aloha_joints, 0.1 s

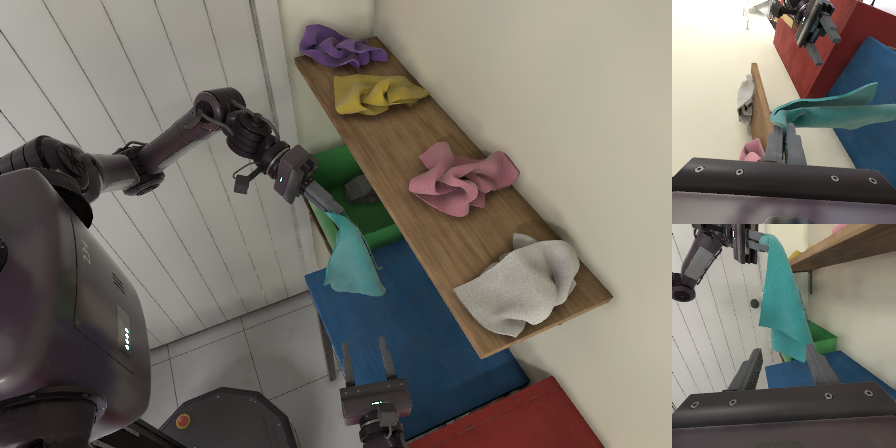R joints 17 60 -47 101 -19 41 39, 461 -99 1049, 24 97 -6, 97 -24 1, 56. L joints 16 42 -1 125 -66 -3 -27, 490 95 1208, 46 -81 -37, -19 32 -93, 3. Torso joints 851. Base. Camera 335 -364 1800, 20 58 -79, 93 -38 -5
[0.277, 0.740, -0.013, 2.178, -1.158, -0.047, -0.463, 0.03, 0.301, 1.054, -0.818, 1.767, -0.333, 0.712, 0.688, 0.51, 0.851, 0.000, 0.000, 0.000]

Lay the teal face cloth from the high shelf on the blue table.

[0.276, 0.741, -0.013, 2.179, -1.158, -0.047, -0.464, 0.00, 0.180, 1.078, -0.774, 1.866, -0.213, 0.601, 0.720, 0.39, 0.851, 0.000, 0.000, 0.000]
